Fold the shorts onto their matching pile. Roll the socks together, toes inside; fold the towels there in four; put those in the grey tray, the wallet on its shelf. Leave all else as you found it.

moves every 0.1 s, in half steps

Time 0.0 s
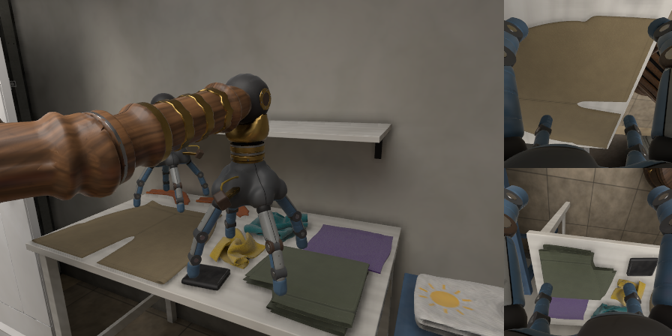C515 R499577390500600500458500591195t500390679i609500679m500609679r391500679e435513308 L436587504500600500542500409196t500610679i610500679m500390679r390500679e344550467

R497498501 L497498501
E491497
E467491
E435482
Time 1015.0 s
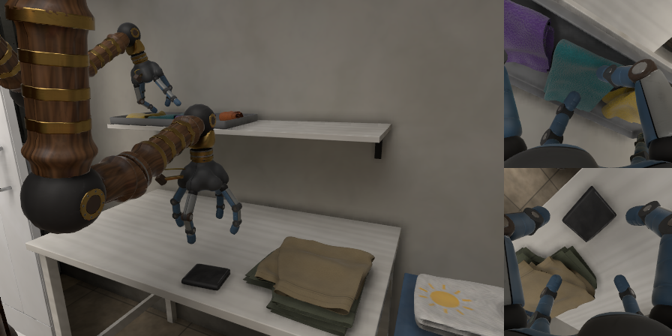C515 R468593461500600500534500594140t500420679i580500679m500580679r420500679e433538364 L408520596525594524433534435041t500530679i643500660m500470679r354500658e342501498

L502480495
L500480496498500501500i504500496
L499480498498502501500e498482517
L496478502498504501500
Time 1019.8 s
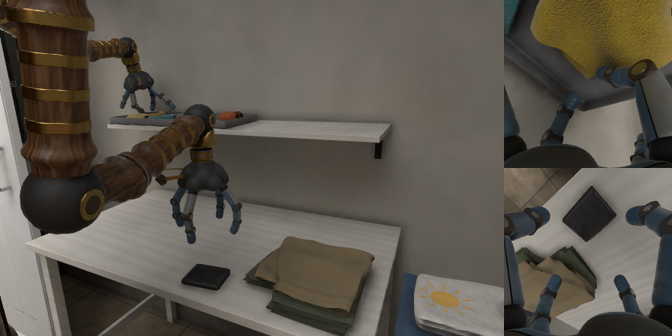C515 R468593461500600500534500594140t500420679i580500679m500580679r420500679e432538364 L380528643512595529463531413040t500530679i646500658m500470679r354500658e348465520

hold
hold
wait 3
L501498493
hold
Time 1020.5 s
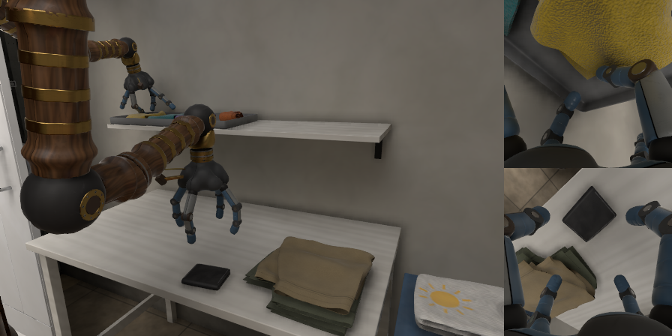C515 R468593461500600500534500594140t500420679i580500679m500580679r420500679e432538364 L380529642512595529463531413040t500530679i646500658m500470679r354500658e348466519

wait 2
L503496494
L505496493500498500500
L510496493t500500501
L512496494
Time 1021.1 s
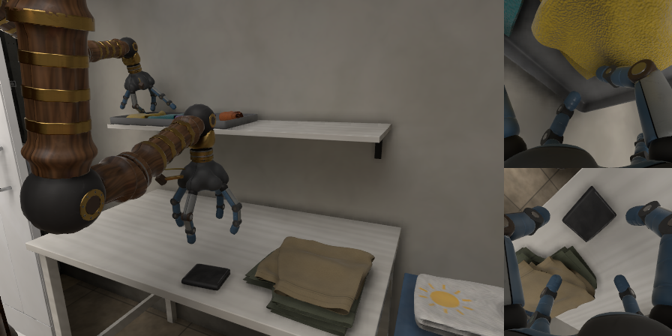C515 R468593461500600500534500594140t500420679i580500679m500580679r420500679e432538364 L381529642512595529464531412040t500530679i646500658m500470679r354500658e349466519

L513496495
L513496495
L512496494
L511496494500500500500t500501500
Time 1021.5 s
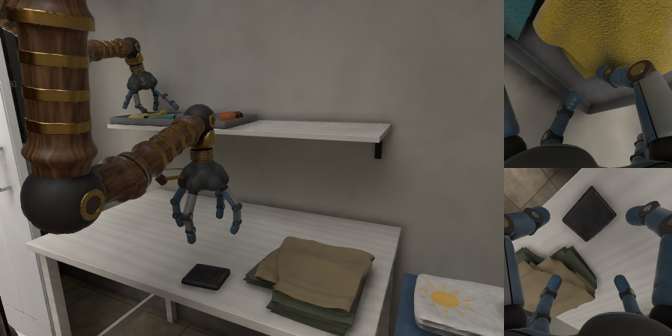C515 R468593461500600500534500594140t500420679i580500679m500580679r420500679e432538364 L384529642512595529463531412040t500529679i646500658m500470679r354500658e350465520

L512498496
L513496495t500501499
L511498492
L510496493
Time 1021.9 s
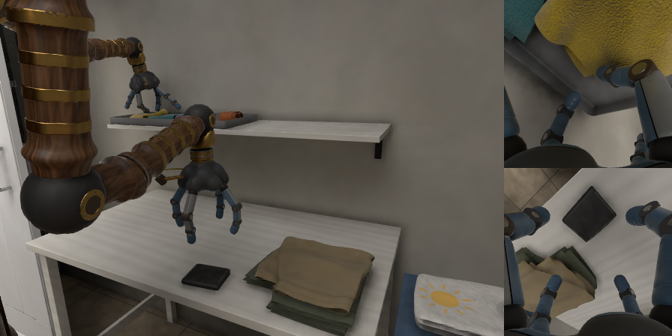C515 R468593461500600500534500594140t500420679i580500679m500580679r420500679e432538364 L387529642512595529463531412041t500530679i646500658m500470679r354500658e353463520

L508496494
hold
L501498493
L501498493t500499500
hold
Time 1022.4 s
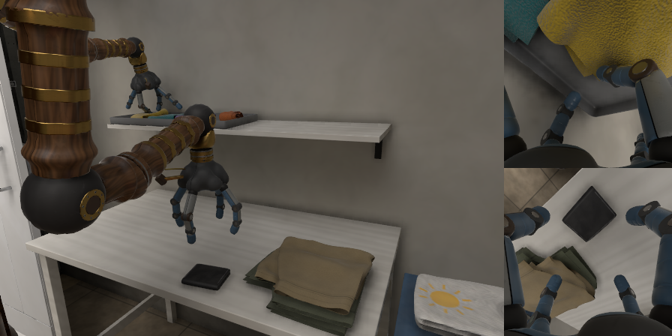C515 R468593461500600500534500594140t500420679i580500679m500580679r420500679e432538364 L388529642512595529463531412041t500530678i646500658m500470679r354500658e353462520

Lt500499501
L501494493t500500501
L501488493
L499478494
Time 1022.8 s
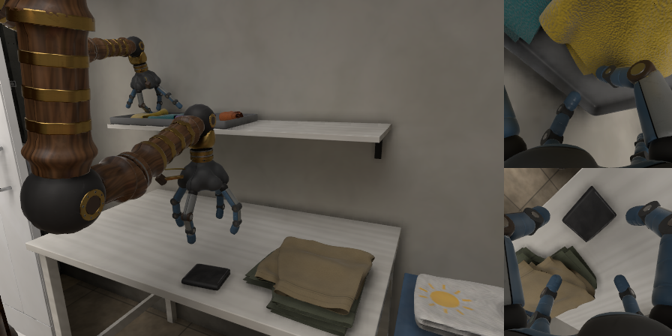C515 R468593461500600500534500594140t500420679i580500679m500580679r420500679e432538364 L388528642512595529463531412040t500529679i646500658m500470679r354500658e353463520

L498466492
L500458491
L503458489499498498500
L508458489500496500500
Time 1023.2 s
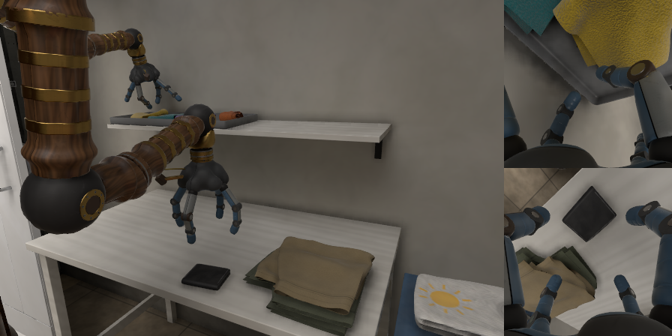C515 R468593461500600500534500594140t500420679i580500679m500580679r420500679e432538364 L388519642512595529465531412040t500529679i646500658m500470679r354500658e351463520

L513458486500494500500e504480507
L517460485500494500500
L518462486500494500500
L520464483498496501500
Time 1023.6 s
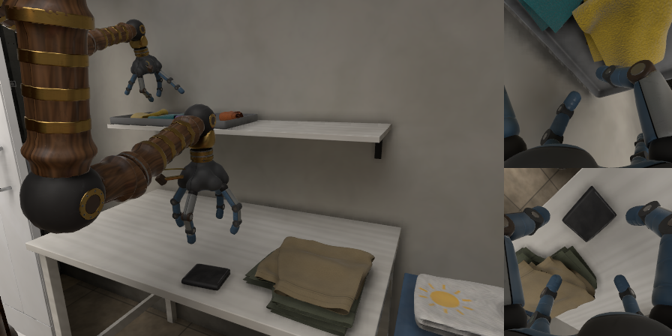C515 R468593461500600500534500594140t500420679i580500679m500580679r420500679e432538364 L391511640510595529469531410040t500529679i646500658m500470679r354500658e351462520

L523462484500496500500
L523464484500494500500
L525468483498494501500
L527468482498494501500
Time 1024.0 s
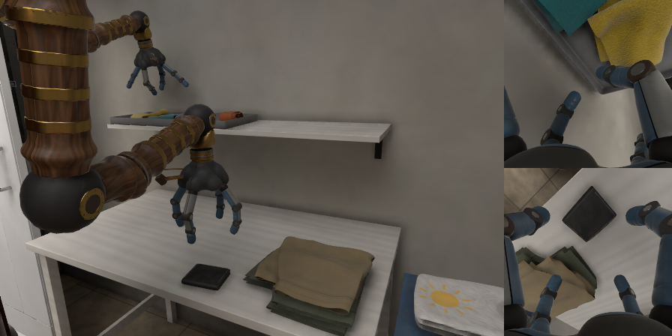C515 R468593461500600500534500594140t500420679i580500679m500580679r420500679e432538364 L396505637509595529472531409040t500529679i646500658m500470679r354500658e353461521

L528470481498494501500
L528472481
L527474482497496499500
L523480484
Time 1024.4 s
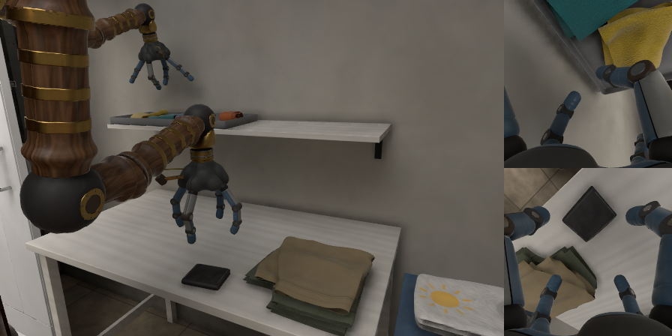C515 R468593461500600500534500594140t500420679i580500679m500580679r420500679e432538364 L402499634508596528476529408040t500529679i646500658m500470679r354500658e356460521

L518486486500498500500
L512490489500498500500
L507494492
hold
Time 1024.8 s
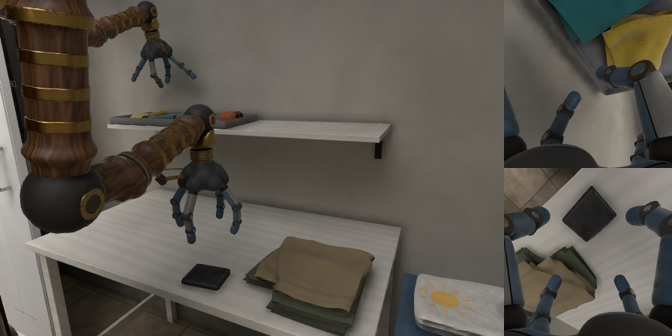C515 R468593461500600500534500594140t500420679i580500679m500580679r420500679e432538364 L404498632508596528477529407040t500529679i646500658m500470679r354500658e357459521

hold
hold
L493498490500502500500
L482500487500506500500
L471504483499510498500
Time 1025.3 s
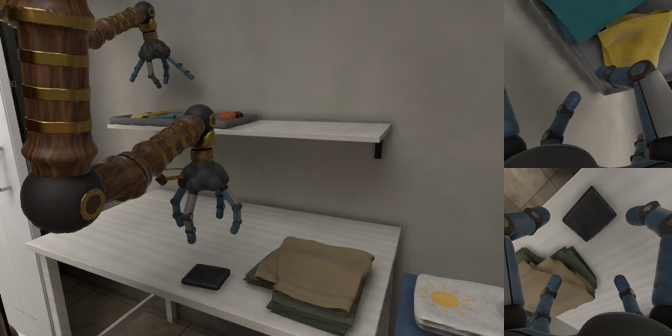C515 R468593461500600500534500594140t500420679i580500679m500580679r420500679e432538364 L402498631509596528474529408040t500529679i646500658m500470679r354500658e355461520

L463506481496512497500
L462510479496512497500
L462510479497512499500
L465514480496514497500
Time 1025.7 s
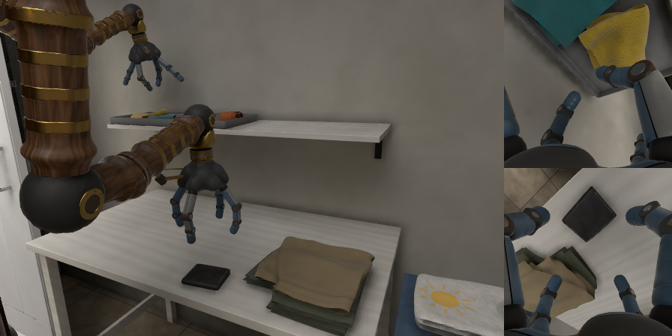C515 R468593461500600500534500594140t500420679i580500679m500580679r420500679e432538364 L393501627513596525466528410040t500529679i646500658m500470679r354500658e348468519

L466516482496514497500
L464518483496514497500
L464520483496514497500
L464520483496514497500
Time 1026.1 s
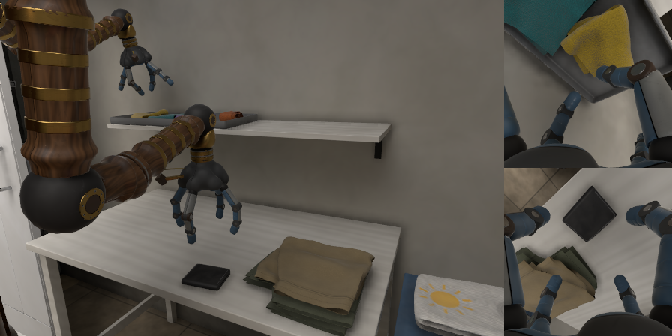C515 R468593461500600500534500594140t500420679i580500679m500580679r420500679e432538364 L385505624517596521456526414040t500529679i646500658m500470679r354500658e342473517

L467522484495514498500e475502500
L468522485493514499500
L468524487493514499500
L471526488493512499500
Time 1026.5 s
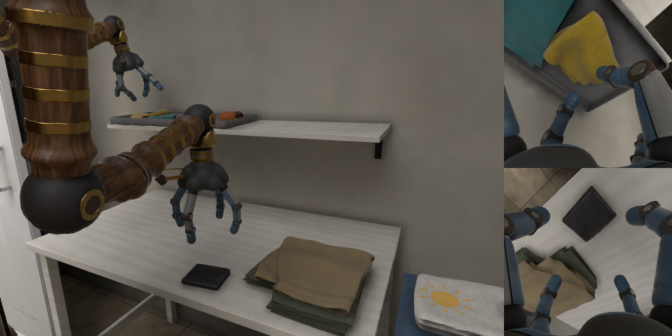C515 R468593461500600500534500594140t500420679i580500679m500580679r420500679e433538364 L378512622520597514447523418040t500529679i646500658m500470679r354500658e336474516

L473528487494512501500
L477530490494514501500
L479534491493514499500
L487536493493510499500
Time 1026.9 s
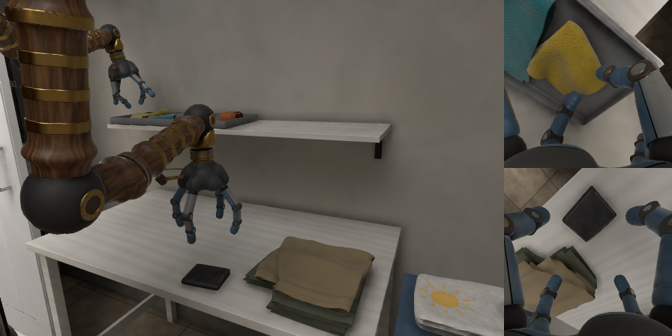C515 R468593461500600500534500594140t500420679i580500679m500580679r420500679e433538364 L373519620522597506439519423040t500529679i646500658m500470679r354500658e334474516

L495538494496506500500
L500536496498504501500
L502532495
L502522495
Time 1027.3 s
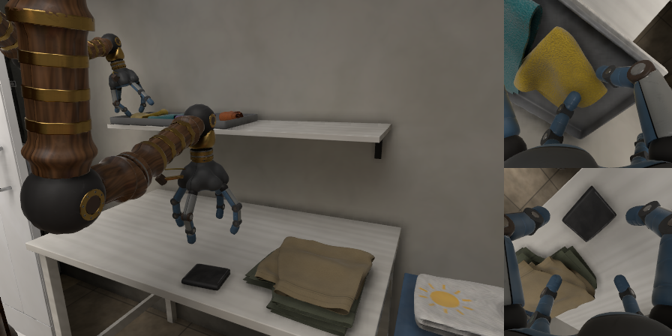C515 R468593461500600500534500594140t500420679i580500679m500580679r420500679e433538364 L373528620522598504437517424040t500529679i646500658m500470679r354500658e335474516

L500514496
hold
hold
hold
L503502494
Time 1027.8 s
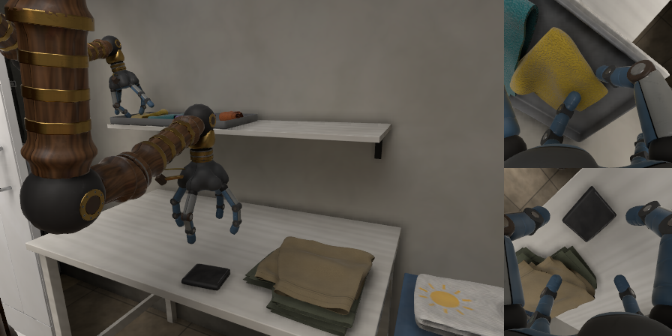C515 R468593461500600500534500594140t500420679i580500679m500580679r420500679e433538364 L372529620522598504437517424040t500529679i646500658m500470679r354500658e335475515

L504508491
L506508490
L504506491
L503504492
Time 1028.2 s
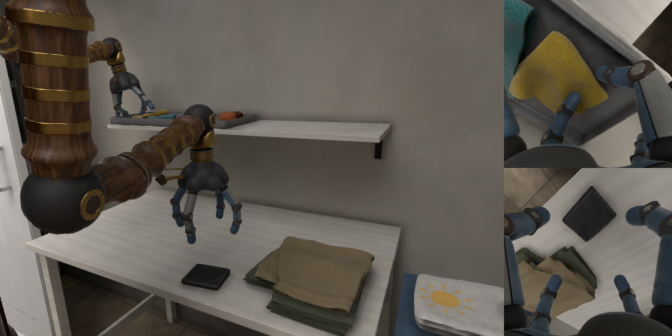C515 R468593461500600500534500594140t500420679i580500679m500580679r420500679e433538364 L373531619521598504437517424040t500529679i646500658m500470679r354500658e336477514

hold
hold
Lm501501500
hold
hold
L503498496
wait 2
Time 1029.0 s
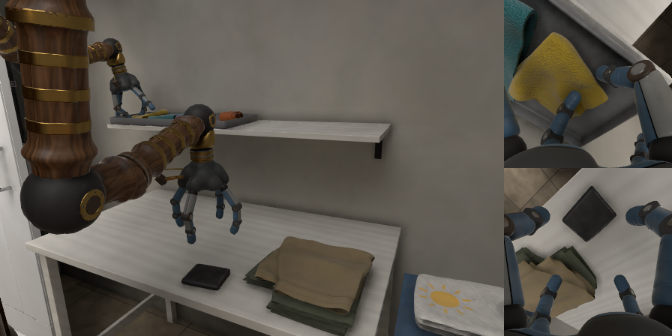C515 R468593461500600500534500594140t500420679i580500679m500580679r420500679e433538364 L373532619522598504438517424039t500529679i646500658m500471678r354500658e336477514

Lm500499500
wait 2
L501498497
L501500497
L503502496
Lm499498501
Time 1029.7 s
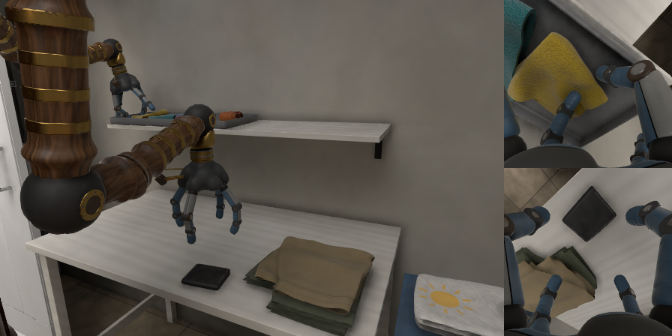C515 R468593461500600500534500594140t500420679i580500679m500580679r420500679e433538364 L374532619522598504437517424039t500529679i646500658m500471678r354500658e336477514

L503502496
hold
hold
L502500495
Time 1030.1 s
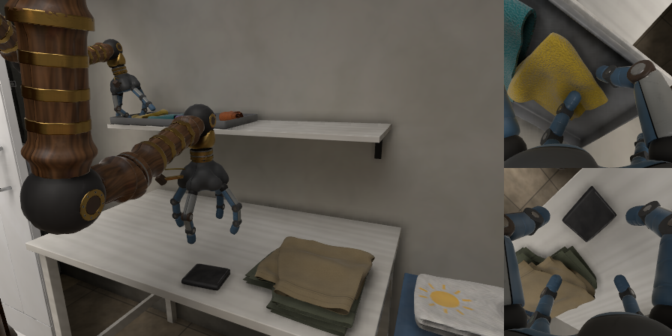C515 R468593461500600500534500594140t500420679i580500679m500580679r420500679e433538364 L374532619522598504437517424039t500529679i646500658m500471678r354500658e336477514

hold
L501500497
hold
Lm499497502
hold
L502500495
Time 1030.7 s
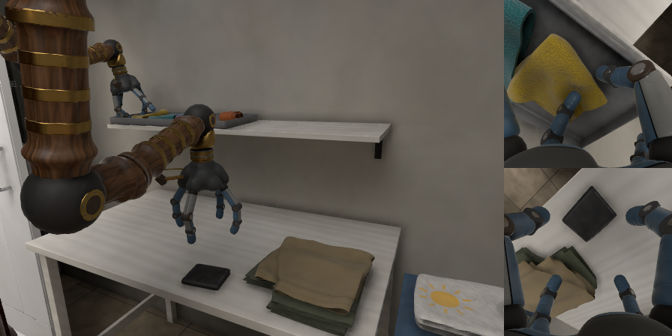C515 R468593461500600500534500594140t500420679i580500679m500580679r420500679e433538364 L374533619522598504437517424040t500529679i646500658m500470679r354500658e336477514

hold
hold
L503502496m500498501
hold
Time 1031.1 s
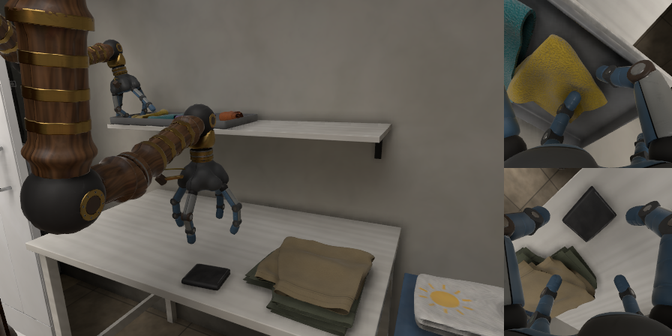C515 R468593461500600500534500594140t500420679i580500679m500580679r420500679e433538364 L374533619522598505438517424040t500529679i646500658m500470679r354500658e336478514

hold
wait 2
L503500496501500497500t500494500m500505500
L504502498503500496500
L504502498503500496500t500494500m500505500
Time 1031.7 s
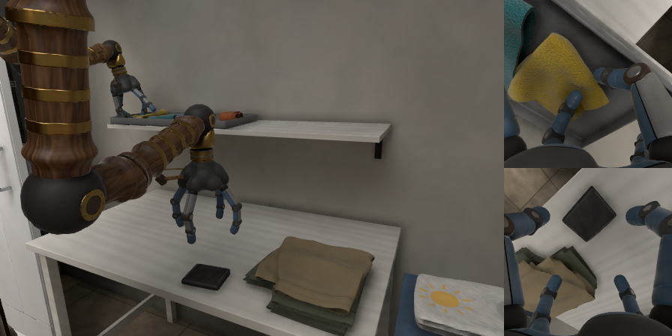C515 R468593461500600500534500594140t500420679i580500679m500580679r420500679e433538364 L374533620524597506438520424030t500524679i646500658m500474679r354500658e336478514

L503502496503500496500t500494500m500505500
L503502496504500495500t500494500m500505500
L503502496506498495500t500494499m501505500
L503502496508498494500t500494499m501506500
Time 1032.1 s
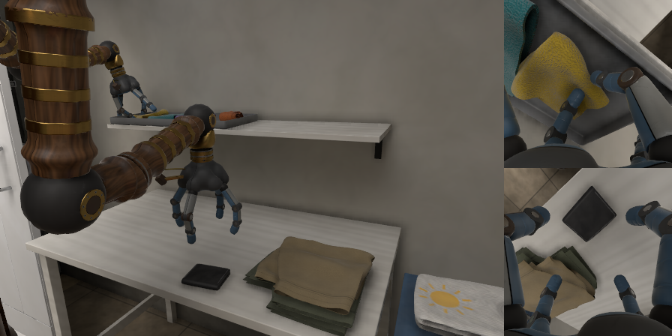C515 R468593461500600500534500594140t500420679i580500679m500580679r420500679e433538364 L375533620527596511439526425019t500518679i646500658m500479679r354500658e334482512

L503502496508498494500t500494500m501506500
L503504496510498493500t500495500m500506500
L503504496511498490500t500494500m500502499
L503504496511498490500t500496498m499504498
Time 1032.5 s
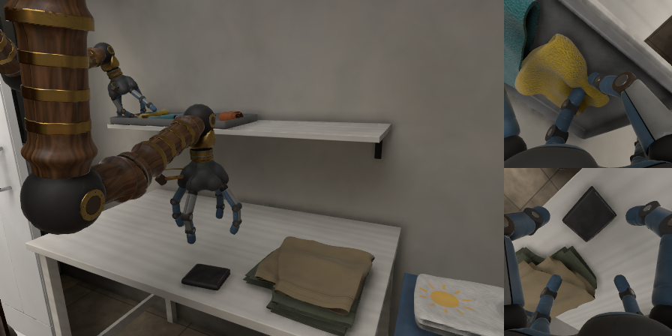C515 R468593461500600500534500594140t500420679i580500679m500580679r420500679e433538364 L375533621533593518442535426013t500513680i646500658m501480681r354500658e332488508

L503504496511498490500t500492496i498500502m499512494r502500502
L501502497507498492500t500488492i492500506m499521489r507500506
L501502497t500485491m499526486
Li492500506m499522487r508500506
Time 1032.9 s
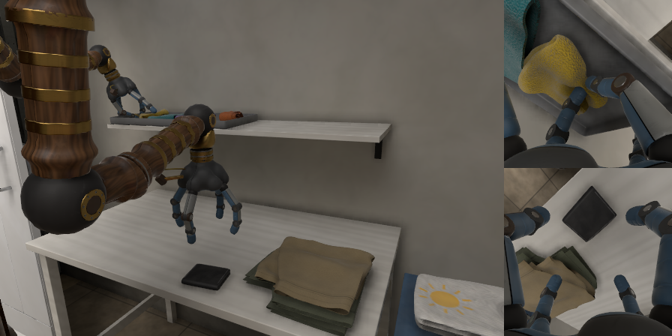C515 R468593461500600500534500594140t500420679i580500679m500580679r420500679e433538364 L376534621537590522445541427003t500508677i638500663m501486678r360500663e331493505

L503502496i492500506r508500506
Li492500505r508500506
Li492500505r508500505
L503502496i492500505r508500505
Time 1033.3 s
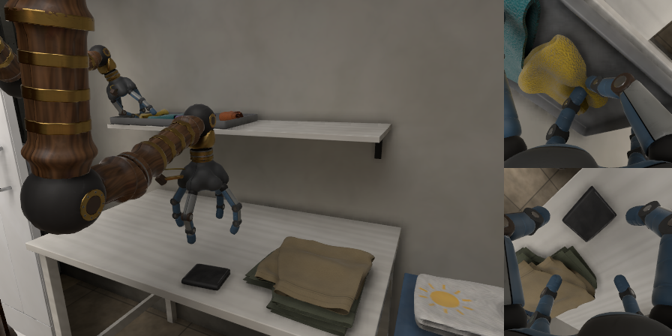C515 R468593461500600500534500594140t500420679i580500679m500580679r420500679e433538364 L376534621537590523445541427003t500508677i629500669m501486678r370500670e331493504

Li492500505r508500505
L503502496i492500504r508500505
Li492500504m499520488r507500504
Li493500504r504500502
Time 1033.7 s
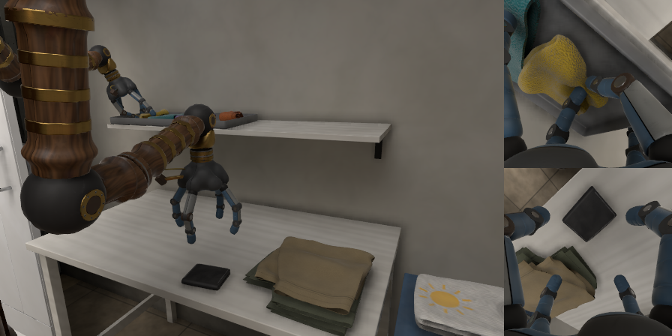C515 R468593461500600500534500594140t500420679i580500679m500580679r420500679e433538364 L376534621537590523445541427003t500508677i619500675m501486678r379500675e331492505

hold
Lr502500500
hold
Li499500500r503500501
L501496497r503500501
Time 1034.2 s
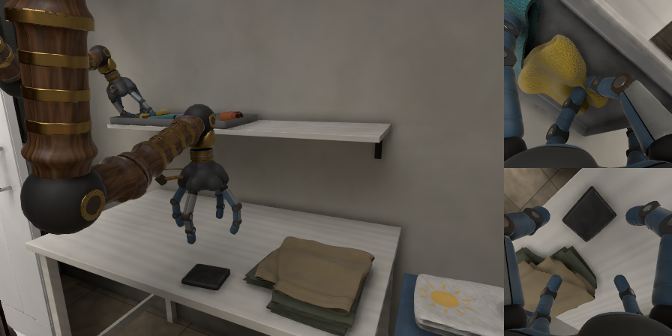C515 R468593461500600500534500594140t500420679i580500679m500580679r420500679e433538364 L376534621537590523445541427003t500508677i616500677m501486678r382500676e331492505

L501492497501500502500
L498488496504500503500
L498480496
L497472499503498501500t500493496m499514492
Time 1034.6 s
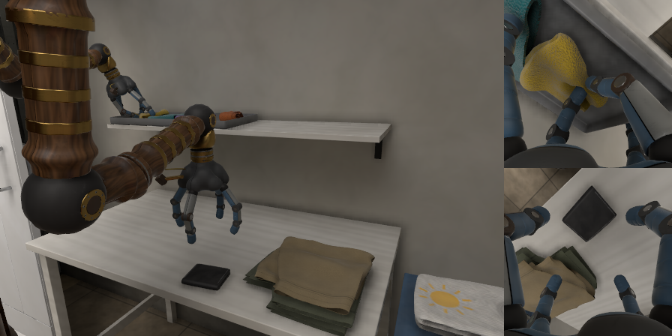C515 R468593461500600500534500594140t500420679i580500679m500580679r420500679e433538364 L375532621536590524444541428003t500508677i615500677m501486678r385500677e330493504

L497468499505498502500t500496498i499500500m499509495r501500501
L497468499507498501500
L498470501505496502500
L499472503505496502500i501500500
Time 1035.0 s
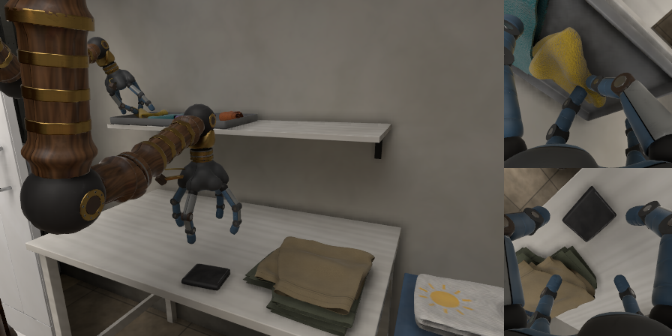C515 R468593461500600500534500594140t500420679i580500679m500580679r420500679e433538364 L375526622535589528445544428004t500509678i614500677m501486678r385500677e330493504

L502472504505496502500r499500500
L502474504505496502500
L502476504505498502500
L502480504504498500500
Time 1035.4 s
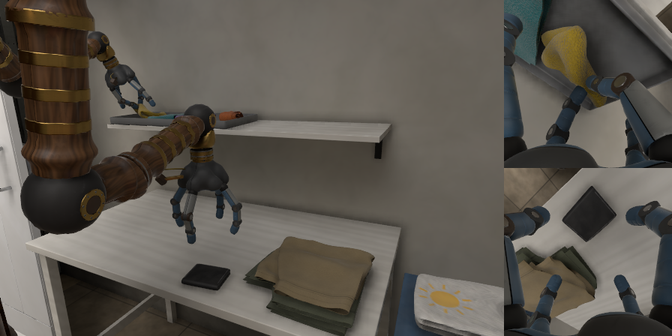C515 R468593461500600500534500594140t500420679i580500679m500580679r420500679e433538364 L375520624533589533447546429004t500509678i615500677m501486678r384500677e330492505

L503484501
L502490499r500500499
hold
L503496496
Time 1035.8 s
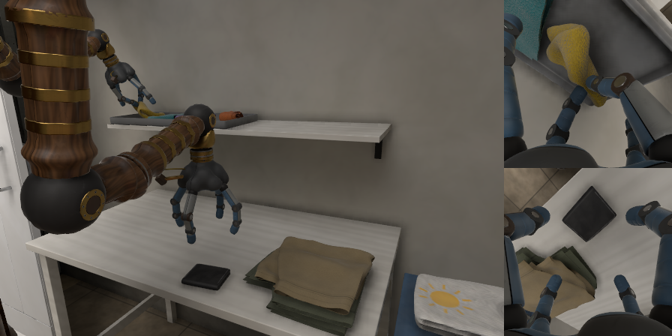C515 R468593461500600500534500594140t500420679i580500679m500580679r420500679e433538364 L375518625533588534447547429004t500509678i615500677m501486678r385500677e330492505

hold
hold
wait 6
L496498493500498500500
L493500490500496500500
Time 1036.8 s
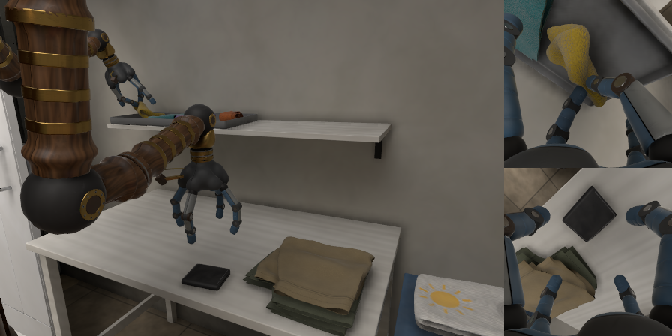C515 R468593461500600500534500594140t500420679i580500679m500580679r420500679e433538364 L374519624532588534448546428004t500509678i615500677m501486678r384500677e330492505

L486502487500494500500
L484502486497492499500
L483504484496490497500
L485506483497490499500
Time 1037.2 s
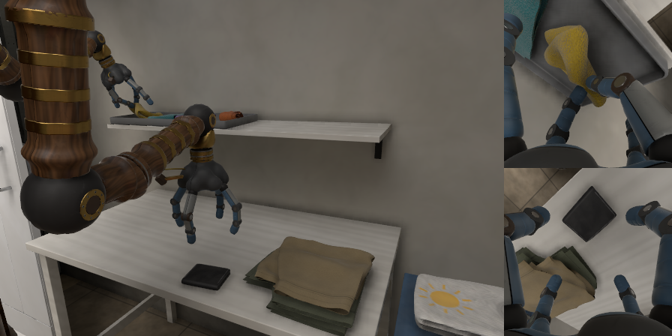C515 R468593461500600500534500594140t500420679i580500679m500580679r420500679e433538364 L370520622531589534454546424004t500509678i615500677m501486678r384500677e328495503

L485508483497492499500
L487508484497494499500
L485510485497494499500
L485510485496494500500
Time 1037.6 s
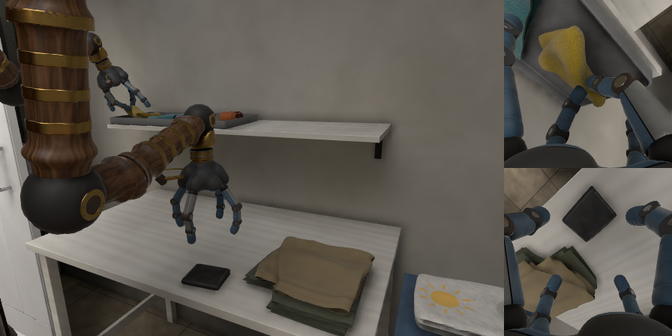C515 R468593461500600500534500594140t500420679i580500679m500580679r420500679e433538364 L367523619530589534458544421004t500509678i615500677m501486678r384500677e327498500

L486510487495492498500
L489512488495492498500
L493516490496496500500
L495518494494498501500
